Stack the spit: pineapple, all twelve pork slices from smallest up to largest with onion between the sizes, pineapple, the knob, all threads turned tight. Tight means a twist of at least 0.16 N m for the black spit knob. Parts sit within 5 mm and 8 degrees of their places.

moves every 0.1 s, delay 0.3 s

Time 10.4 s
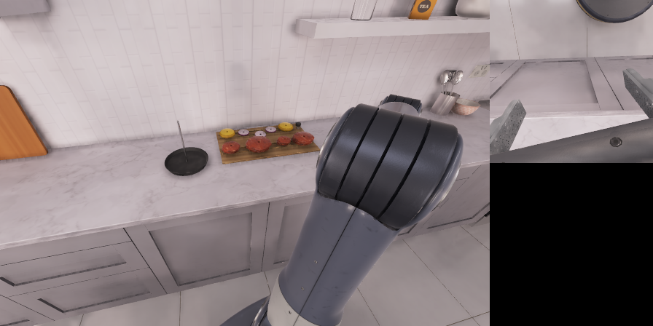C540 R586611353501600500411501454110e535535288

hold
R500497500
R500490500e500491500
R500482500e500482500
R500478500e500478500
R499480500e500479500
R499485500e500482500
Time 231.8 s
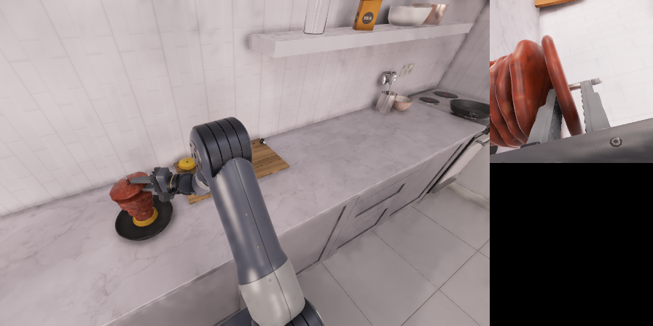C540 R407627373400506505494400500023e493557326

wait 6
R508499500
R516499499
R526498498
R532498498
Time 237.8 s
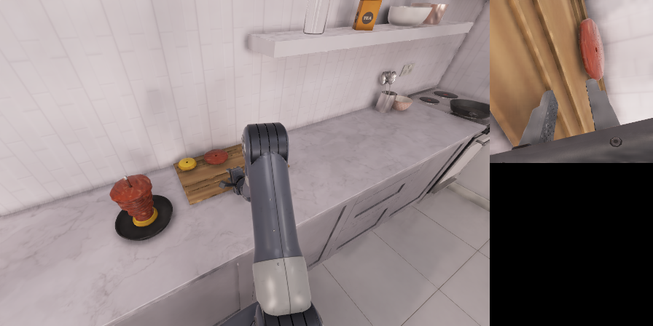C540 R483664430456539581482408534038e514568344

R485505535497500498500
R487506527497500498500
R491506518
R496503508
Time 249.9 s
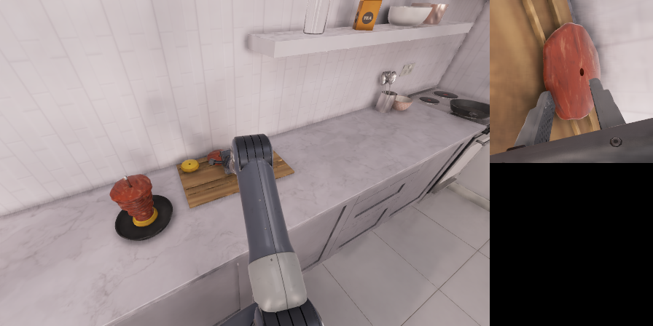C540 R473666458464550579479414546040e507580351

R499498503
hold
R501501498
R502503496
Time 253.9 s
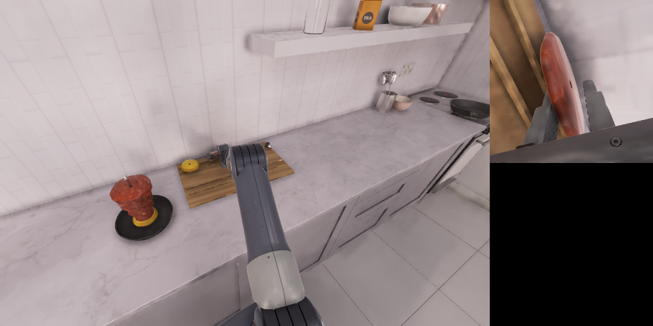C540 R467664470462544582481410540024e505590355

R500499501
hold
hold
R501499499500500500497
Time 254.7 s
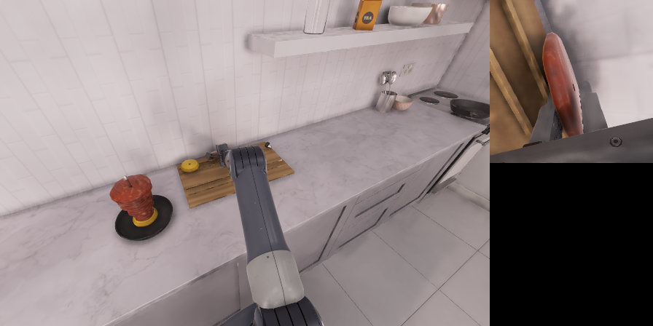C540 R466665472463546581481411541019e505592356

R500491499508500504500
R501488499510500504500
R502486497511500505500
R504485495512500505500
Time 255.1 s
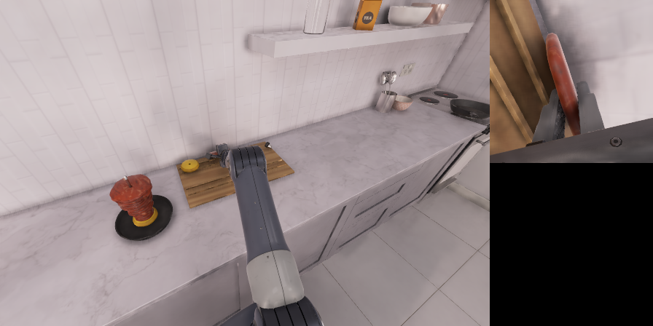C540 R466664472461541583483409537016e505592356

R504485494512501505500
R504488494509501504500
R502491496505500502500
R502495498
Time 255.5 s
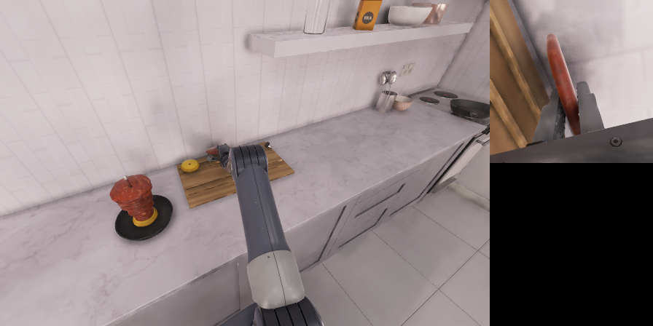C540 R467659470459525588489403522016e505591356

hold
hold
R500489490501497501500
R500478480502494502500
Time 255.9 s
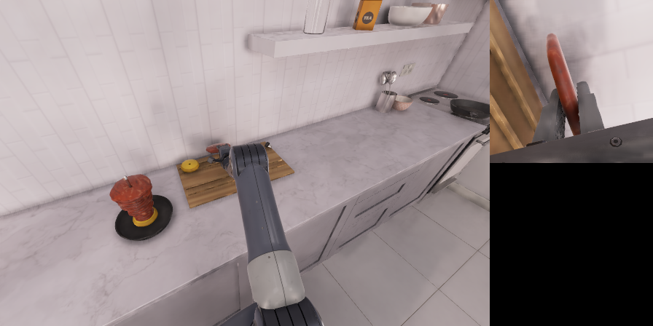C540 R467656469459518589492402516016e506590355

R495466470502491503500
R486462463502489503500
R478457457503486504500
R473459455503483504500
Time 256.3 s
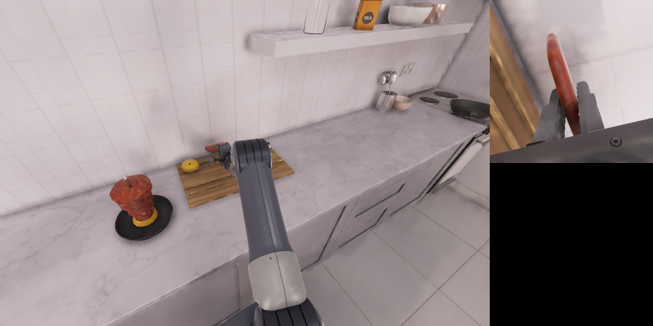C540 R467650463453516587493401514016e507585353

R469460453503482504500
R466462452503481505500
R463465451503481505500
R462468450503480505500
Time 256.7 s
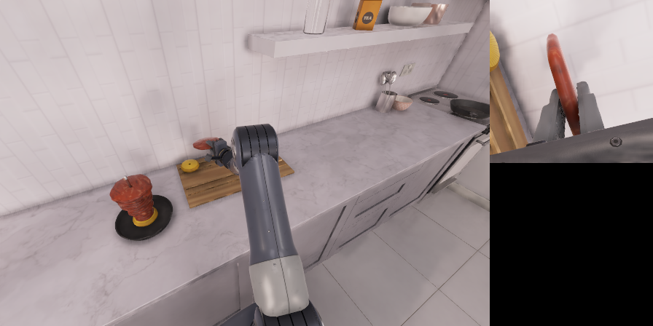C540 R458633445435510575495401510016e509569344

R461471449504480505500
R461474449504481505500
R460478448503481505500
R460482448503482505500
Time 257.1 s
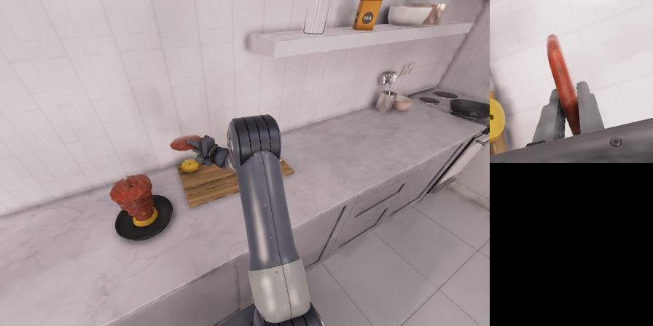C540 R442619424416502554500400505016e508560335

R459487447503482505500
R459492446503483504500
R464498451502486504500
R469502457502488503500
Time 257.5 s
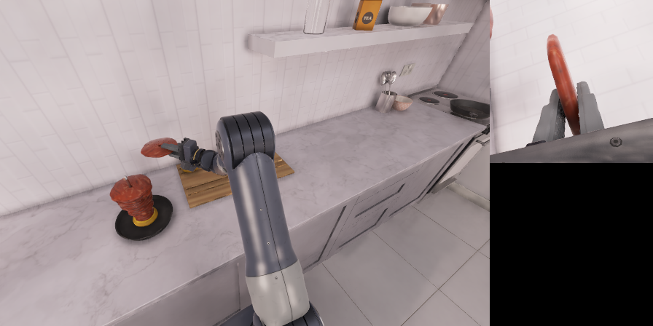C540 R424611401404494529506400501016e503555329

R478507468502491502500
R486508477501494502500
R494505488
R499501496
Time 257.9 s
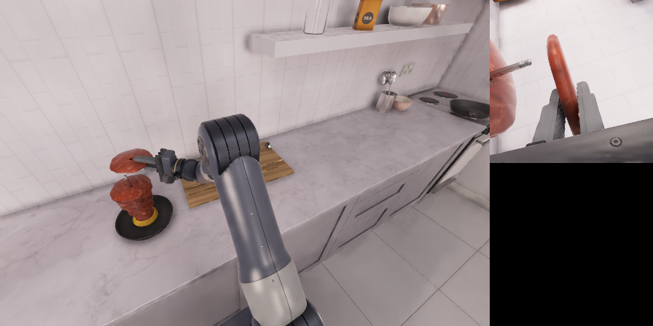C540 R409611381401489509511401499016e496555326

R501499499500499500500
hold
hold
hold
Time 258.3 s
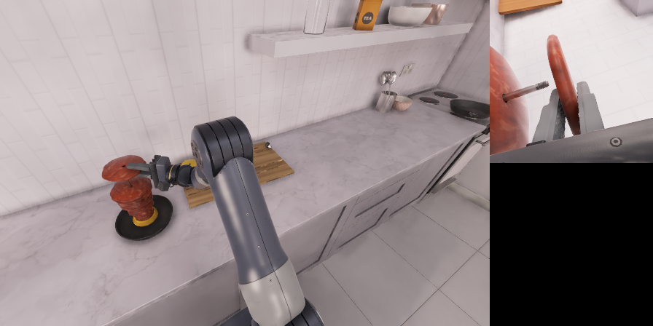C540 R407613377401488505512401500016e493557326

hold
R502499500
hold
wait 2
R503502489
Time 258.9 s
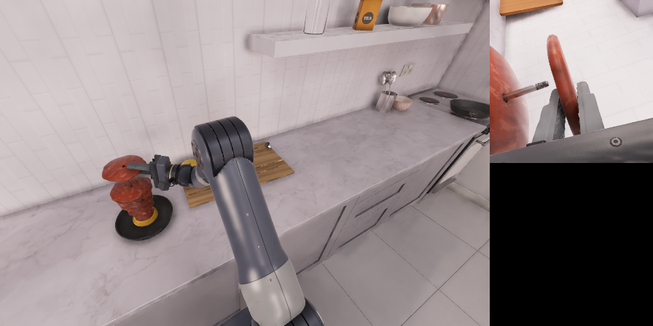C540 R407613377401489505511401500016e493557326

R504504481
R503504485
R502504494501500501500
R501505499
R501504500
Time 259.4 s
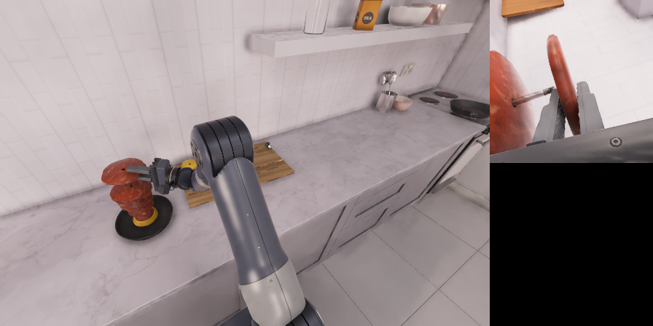C540 R407614373401488505512401500016e493556325

R501503499
R501502499
hold
hold
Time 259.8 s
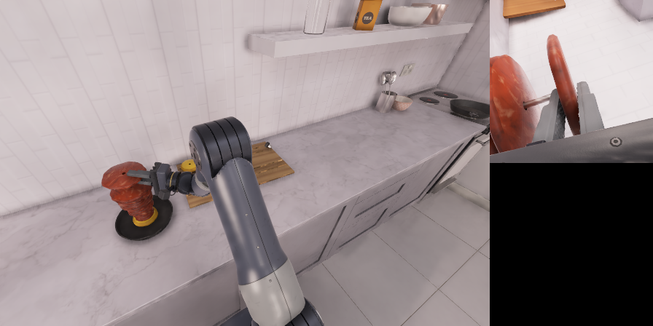C540 R408617372401488505512401499016e492557326

hold
R501505500500500497500
R501511500499500494500
R501512499499500491500
R501511499500500490500
